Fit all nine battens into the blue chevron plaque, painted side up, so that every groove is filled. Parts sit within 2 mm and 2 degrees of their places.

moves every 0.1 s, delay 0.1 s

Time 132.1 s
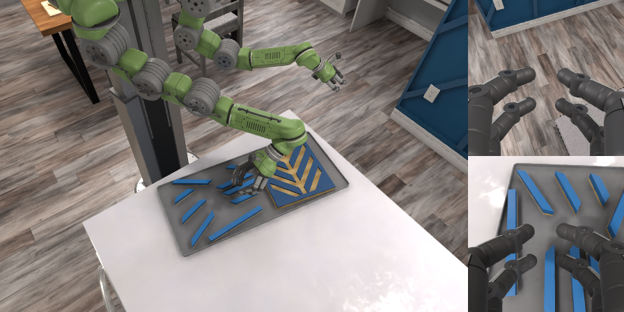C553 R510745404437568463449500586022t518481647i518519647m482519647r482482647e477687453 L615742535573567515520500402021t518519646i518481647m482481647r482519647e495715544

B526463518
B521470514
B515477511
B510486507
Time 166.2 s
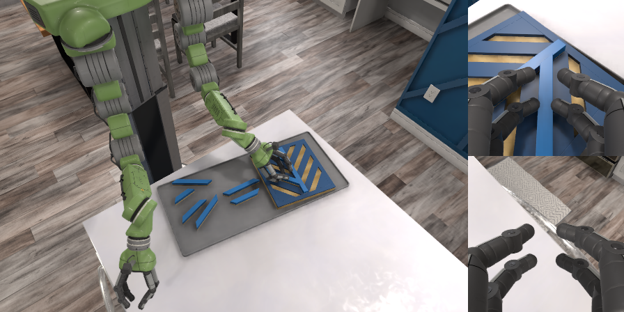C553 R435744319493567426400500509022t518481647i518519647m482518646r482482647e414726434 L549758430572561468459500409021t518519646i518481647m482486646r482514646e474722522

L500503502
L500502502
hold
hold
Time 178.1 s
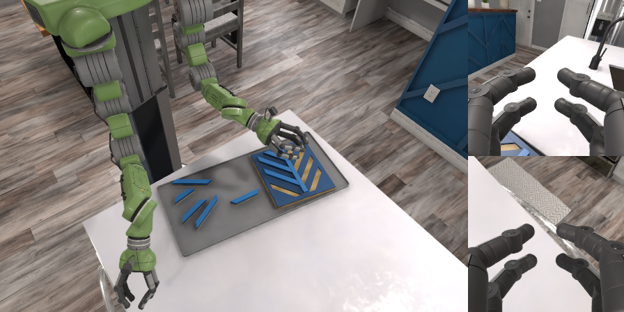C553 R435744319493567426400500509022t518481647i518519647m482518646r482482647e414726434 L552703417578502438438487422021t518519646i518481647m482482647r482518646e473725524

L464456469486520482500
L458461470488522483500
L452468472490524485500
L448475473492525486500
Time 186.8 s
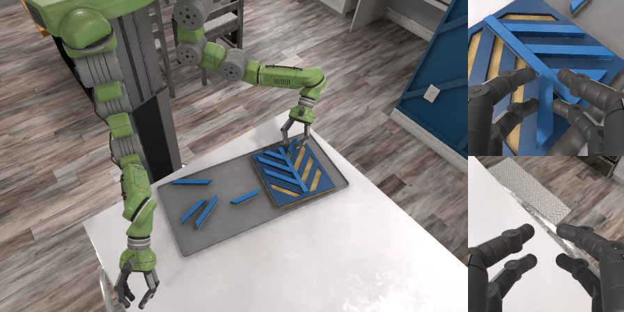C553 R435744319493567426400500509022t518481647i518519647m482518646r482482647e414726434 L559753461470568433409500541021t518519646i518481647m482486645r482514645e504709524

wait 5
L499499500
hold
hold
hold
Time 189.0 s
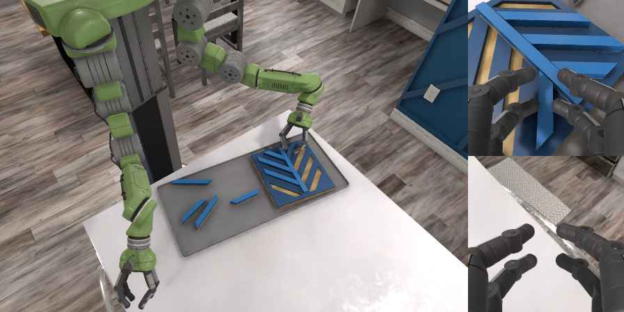C553 R435744319493567426400500509022t518481647i518519647m482518646r482482647e414726434 L558759461470568433409500541021t518519646i518481647m482486645r482514645e503712524

Lm500492500r500508500
Lm500491499r500509499
hold
L499500501m500494500r500506500
Lm500501502r500499502
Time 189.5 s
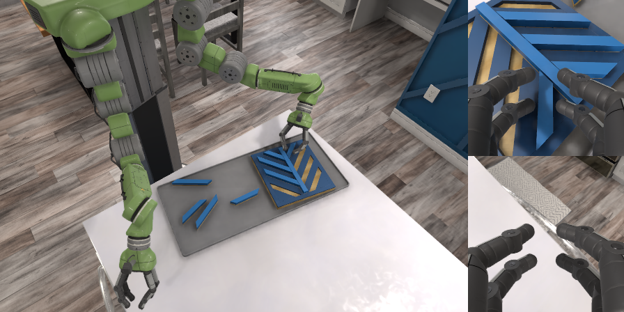C553 R435744319493567426400500509022t518481647i518519647m482518646r482482647e414726434 L558759461470568433409500541021t518519646i518481647m482479644r482520644e503712524

Lm500503502r500497502
Lm500504502r500496502
Lm500503501
Lr500498500
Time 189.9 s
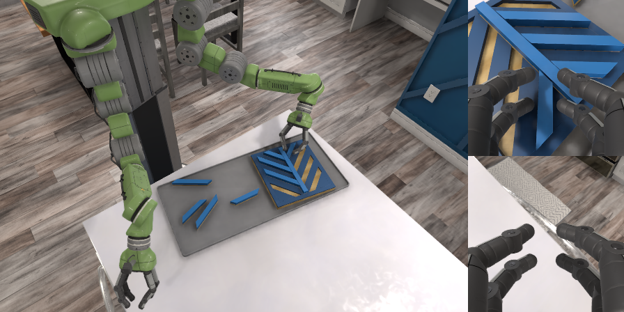C553 R435744319493567426400500509022t518481647i518519647m482518646r482482647e414726434 L558759461470568433409500541021t518519646i518481647m482480646r482520646e503712524

hold
Lm500501500r500499500
hold
L499498501
L498490500
L496483497500501500500
L487480487500505500500
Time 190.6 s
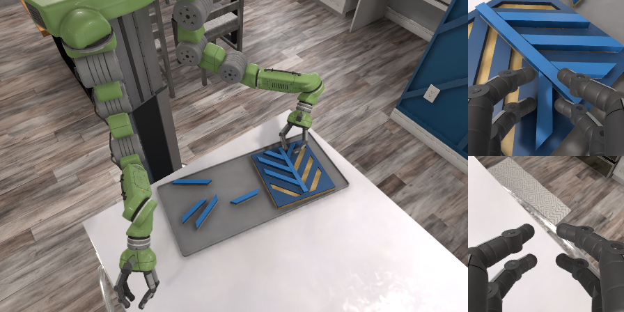C553 R435744319493567426400500509022t518481647i518519647m482518646r482482647e414726434 L558757460470568433409500541021t518519646i518481647m482482647r482518647e503710524

L477483475500510500500
L467489463499515501500
L461495456499517501500
L458498452499519501500
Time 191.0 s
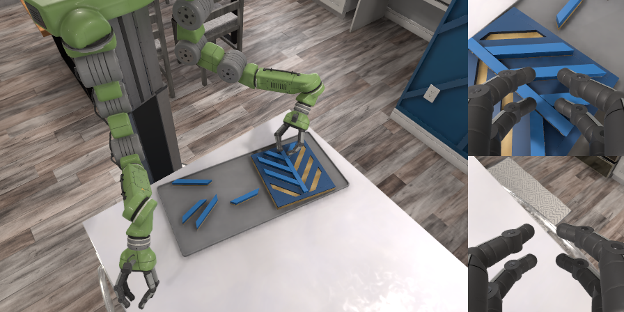C553 R435744319493567426400500509022t518481647i518519647m482518646r482482647e414726434 L547751449459568439417500555021t518519646i518481647m482482647r482518647e502708518

L457499452499519500500
L457499453499518500500e503498470
Re500498499 L458500454499518500500e504497468
L461500457499517501500e505494467
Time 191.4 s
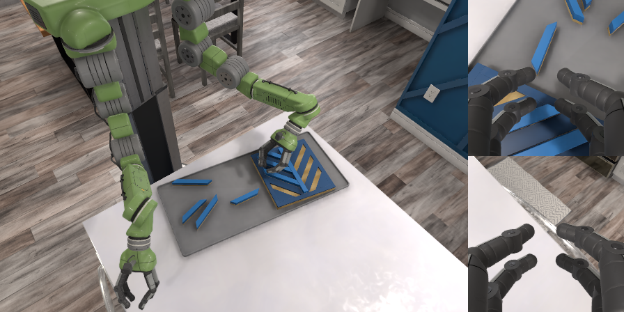C553 R435744319493567426400500509022t518481647i518519647m482518646r482482647e414726434 L529752429445567451434500575021t518519646i518481647m482482647r482518647e503707506

Re500497499 L466501462499515501500e505493468
L472507470500512500500
L479510476500509500500
L486512486499505500500
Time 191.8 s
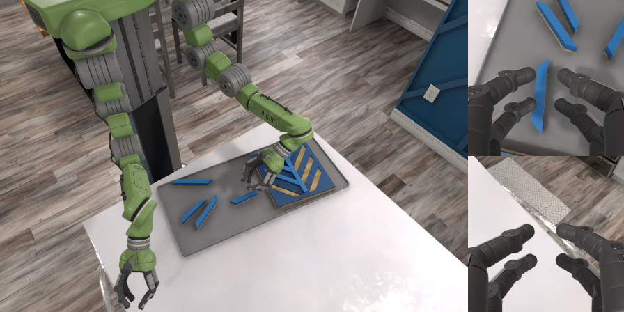C553 R435744319493567426400500509022t518481647i518519647m482518646r482482647e414726434 L516753416436567463450500586021t518519646i518481647m482482647r482518647e504705496

L493512494499502500500
L498508499
hold
hold
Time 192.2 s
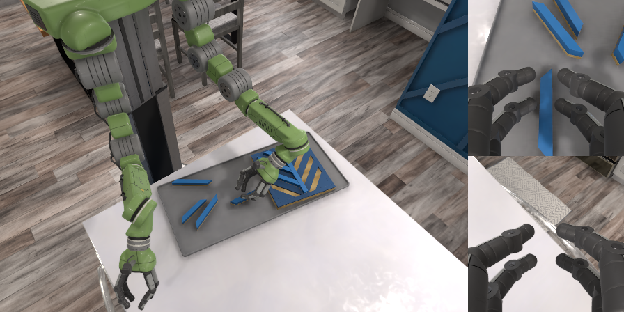C553 R435744319493567426400500509022t518481647i518519647m482518646r482482647e414726435 L512758412434567466454500589021t518519646i518481647m482482647r482518647e504705492

hold
hold
hold
L500499503
hold
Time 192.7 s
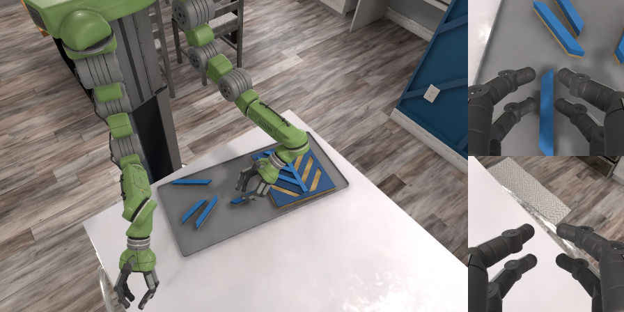C553 R435744319493567426400500509022t518481647i518519647m482518646r482482647e414726434 L512758412434567466454500589021t518519646i518481647m482482647r482518647e504705492

hold
hold
Re500494501 L500504501e502495497
L499509502e502497497
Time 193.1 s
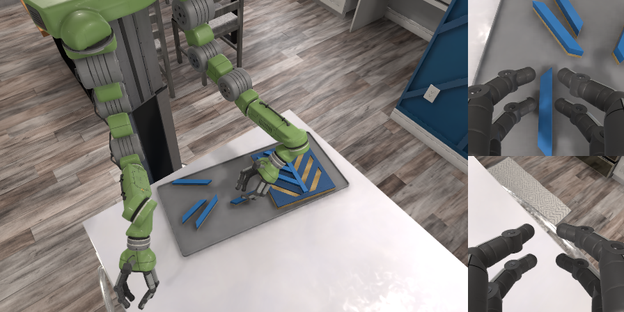C553 R435744319493567426400500509022t518481647i518519647m482518646r482482647e414725435 L512758412434567466454500589021t518519646i518481647m482482647r482518647e504705492

L499511502e502501498
Re501501499 L499511502e501506498
L500507501
L500504501
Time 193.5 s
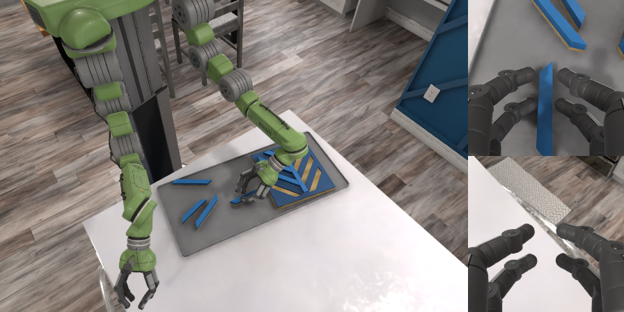C553 R435744319493567426400500509022t518481647i518519647m482518646r482482647e414724435 L512763412434567466454500589021t518519646i518481647m482482647r482518647e505706492

L500502502
hold
hold
hold
Lm500516494r500483493
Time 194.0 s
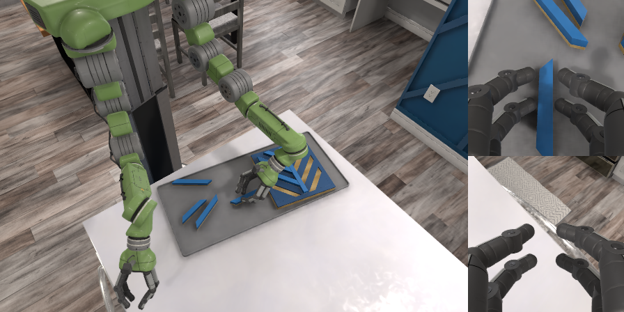C553 R435744319493567426400500509022t518481647i518519647m482518646r482482647e414724435 L512763412434567466454500589021t518519646i518481647m482482647r482518647e505706492

Lm500518493r500482493
Lm500517492r500483492
Lm500517492r500483492
hold
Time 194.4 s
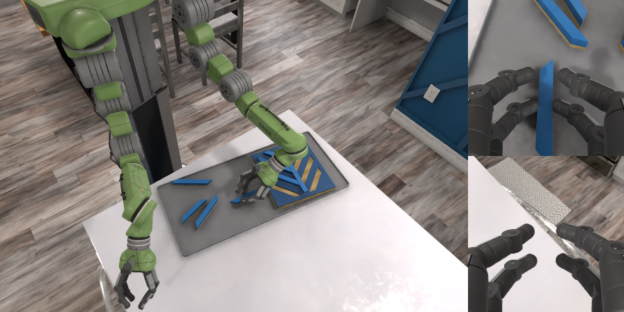C553 R435744319493567426400500509022t518481647i518519647m482518646r482482647e414724435 L512763412434567466454500589021t518519646i518481647m482486645r482513645e505706492

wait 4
L499493501
L500486501
L504477503
L510472505500498500500
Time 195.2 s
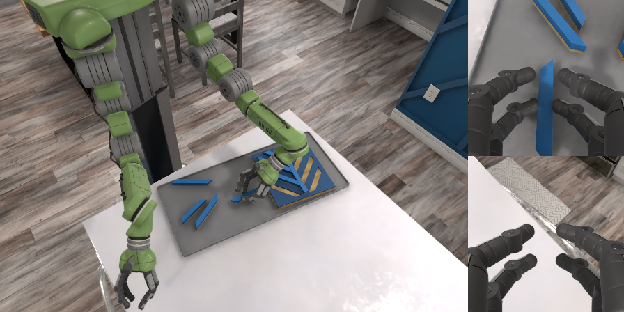C553 R435744319493567426400500509022t518481647i518519647m482518646r482482647e414724435 L513759412434567466454500589021t518519646i518481647m482486645r482513645e505704492

L526474509500492500500
L542482513500487500500
L554491517500484500500
L558496518500483500500
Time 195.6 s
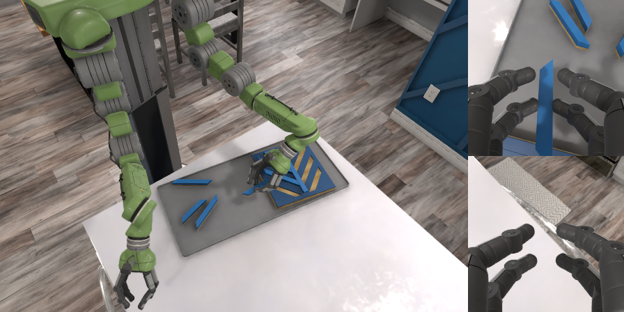C553 R435744319493567426400500509022t518481647i518519647m482518646r482482647e414724435 L525751415439567457443500582021t518519646i518481647m482486645r482513645e507701495

L559499518500482500500
L559499518500482500500
L557499518500482500500
L554499517500483499500
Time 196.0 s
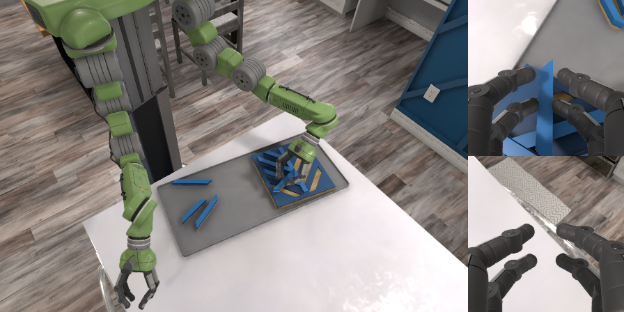C553 R435744319493567426400500509022t518481647i518519647m482518646r482482647e414724435 L554750422453566442422499563021t518519646i518481647m482486645r482513645e519699501

L548500515500485499500
L542500513500487499500
L534501510500489499500
L527502508500491499500
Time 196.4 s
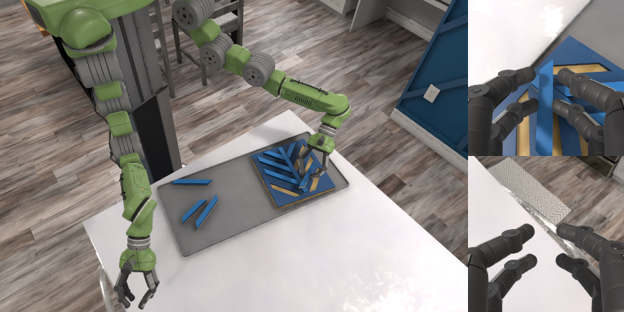C553 R435744319493567426400500509022t518481647i518519647m482518646r482482647e414724435 L571751426464567435412499548021t518519646i518481647m482486645r482513645e525697503

L519504506500493499500
L513504505500495499500
L506503503
hold
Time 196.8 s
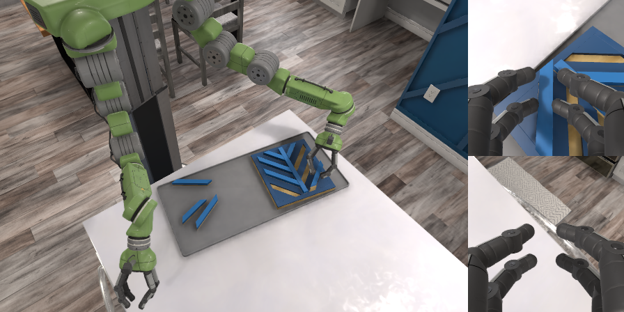C553 R435744319493567426400500509022t518481647i518519647m482518646r482482647e414724435 L579753428470567432409500540021t518519646i518481647m482486645r482513645e530696504

hold
hold
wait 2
L498499500
hold
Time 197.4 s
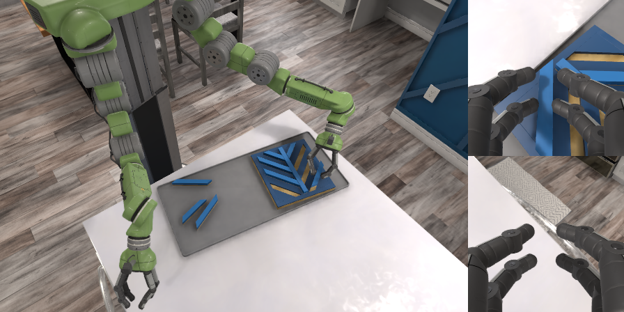C553 R435744319493567426400500509022t518481647i518519647m482518646r482482647e414724435 L579753428470567432409500540021t518519646i518481647m482486645r482513645e529696504

hold
hold
L498503501
L498507501
L499509501
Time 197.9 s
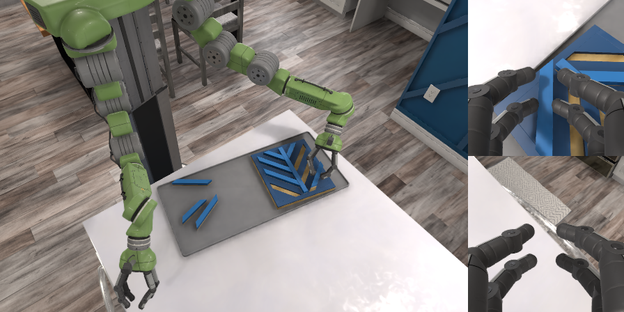C553 R435744319493567426400500509022t518481647i518519647m482518646r482482647e414724435 L579754428470567432409500540021t518519646i518481647m482486645r482513645e529697504

L500508501
L499506501
L499504501
L499503501
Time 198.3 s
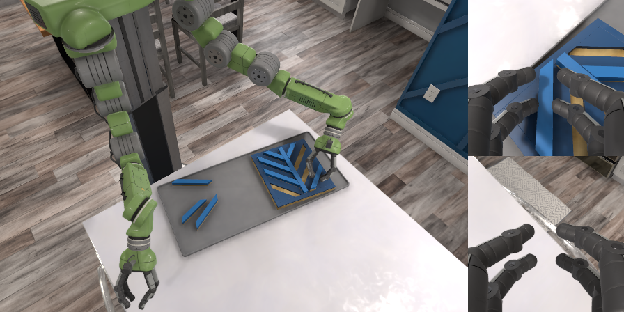C553 R435744319493567426400500509022t518481647i518519647m482518646r482482647e414724435 L579757428470567432409500540021t518519646i518481647m482486645r482513645e530697504

L499503501
L498503501
L498503501
hold
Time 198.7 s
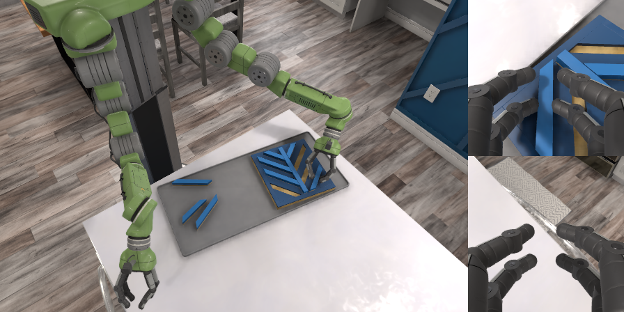C553 R435744319493567426400500509022t518481647i518519647m482518646r482482647e414724435 L579759428470567432409500540021t518519646i518481647m482486645r482513645e530698504

hold
hold
Lm500495500r500508500
Lm500492500r500509499
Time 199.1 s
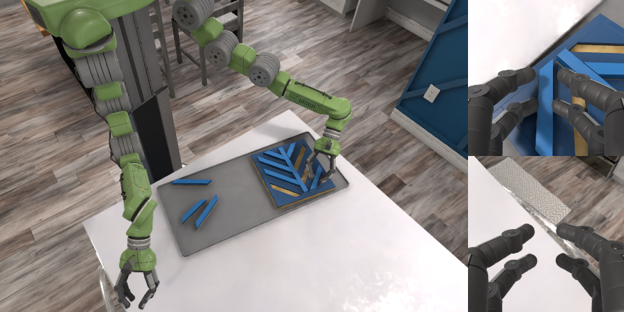C553 R435744319493567426400500509022t518481647i518519647m482518646r482482647e414724435 L579759428470567432409500540021t518519646i518481647m482486645r482513645e530698504

L499499501m500490500
Lm500494500r500506500
Lm500501501r500500502
Lm500504501r500497502
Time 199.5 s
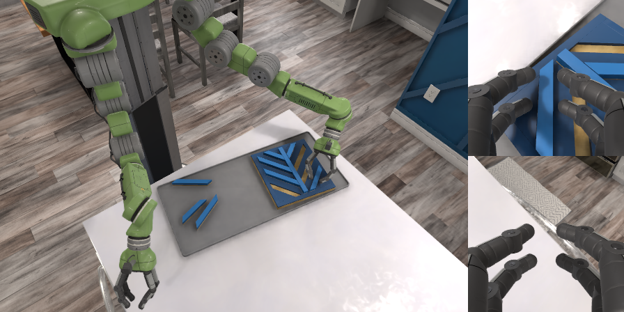C553 R435744319493567426400500509022t518481647i518519647m482518646r482482647e414724435 L579759428470567432409500540021t518519646i518481647m482478645r482522644e530698504

Lr500496502
hold
Lm500502500
Lr500499500
hold
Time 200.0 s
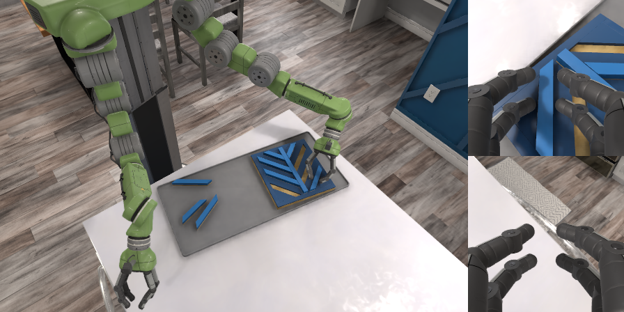C553 R435744319493567426400500509022t518481647i518519647m482518646r482482647e414724435 L579759428470567432409500540021t518519646i518481647m482482646r482518646e530698504

hold
L498491501
L495482501500501500500
L482479501500505500500
L466483500501510500500
